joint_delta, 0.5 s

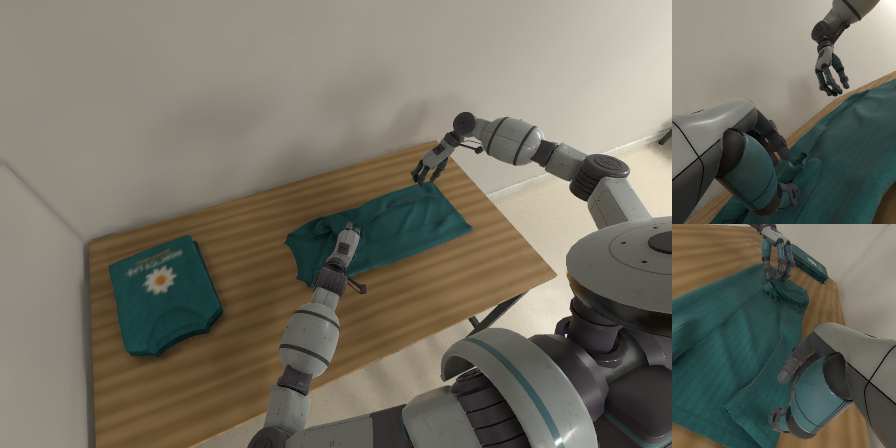R joints 102 42 -84 65 120 -69 -76, 831 -246 71, 0 3 -100, 1 100 3, 36, tips 21 30 153, 30 86 154, 6 86 154. L joints 39 53 -34 117 37 -17 13, 685 155 51, 49 -37 -79, -62 48 -62, 36, tips 22 -29 153, 30 -86 154, 6 -86 155. Torso joints 449. Base. Camera 99 501 1080, 53 -26 -81, -40 -92 3

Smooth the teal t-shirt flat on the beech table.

R500500500500500500500501t500499500i500499500m500499500 L528478482479502490492499t500500500i500500500 B500500500
